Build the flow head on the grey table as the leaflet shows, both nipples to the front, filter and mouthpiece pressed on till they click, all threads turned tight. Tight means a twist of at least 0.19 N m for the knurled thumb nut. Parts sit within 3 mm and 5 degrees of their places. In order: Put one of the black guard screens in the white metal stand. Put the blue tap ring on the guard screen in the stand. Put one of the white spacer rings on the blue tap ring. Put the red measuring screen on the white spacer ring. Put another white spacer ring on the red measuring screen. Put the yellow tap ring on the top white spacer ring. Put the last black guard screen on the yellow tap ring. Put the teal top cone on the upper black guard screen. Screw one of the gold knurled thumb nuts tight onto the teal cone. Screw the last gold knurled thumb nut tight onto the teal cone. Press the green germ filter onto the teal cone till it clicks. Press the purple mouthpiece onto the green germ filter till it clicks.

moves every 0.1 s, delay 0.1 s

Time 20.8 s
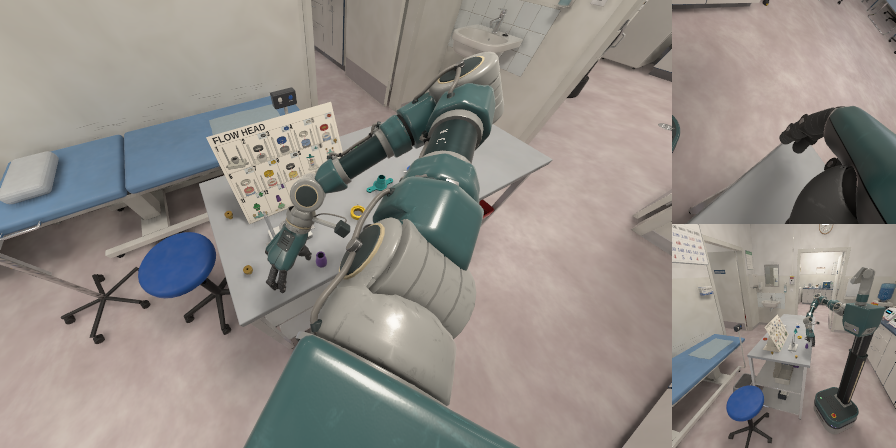C555 R480636312500600499436499423089t515495624i524599626m506599626r490540566l478539560e559537341 E436555

R552503535501509500500e528471473
R552503535500509500500e528482473
R552504535500509500500
R552504535500509500500
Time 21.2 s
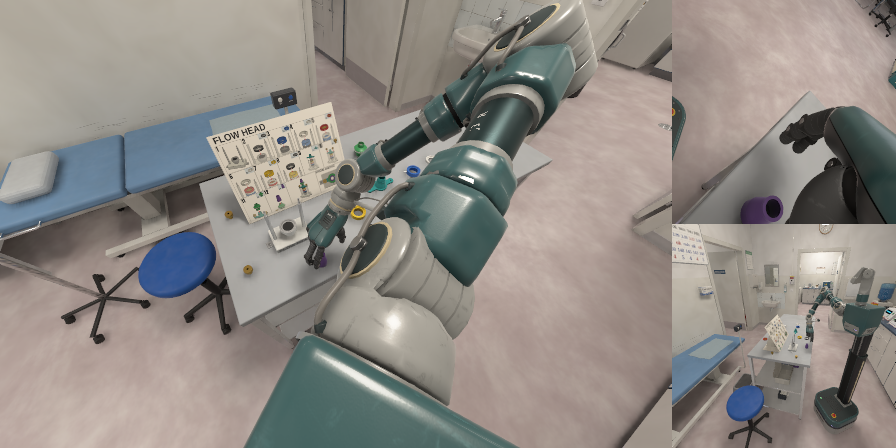C555 R502637327500600500427499432089t515495624i524599626m506599626r490540566l478539560e570527330 E436555

R551503535500508499500e527504476
R551503536500508499500e528512476
R551503536501509499500e526517477
R552504535501509499500e522522480
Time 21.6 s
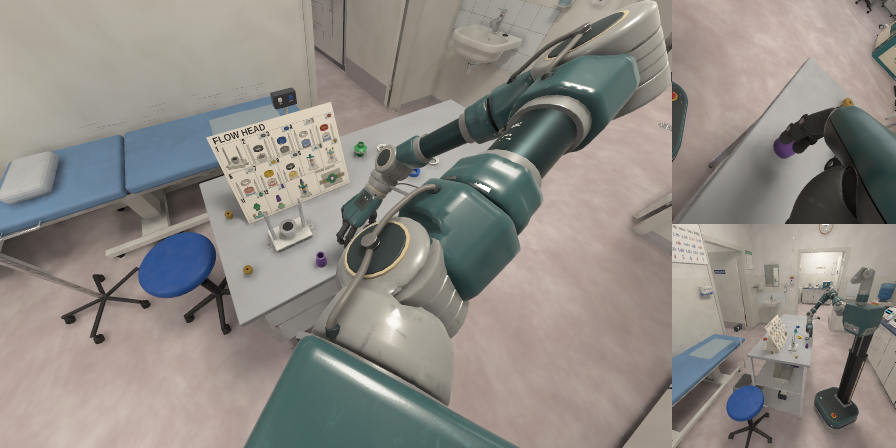C555 R523638342499600500419499442089t515495624i524599626m506599626r490540566l478539560e581531320 E436555

R552504535500509499500e518524484
R551503536500509500500e515528487
R551503536501509500500e510528493
R551503536501509499500e507531496
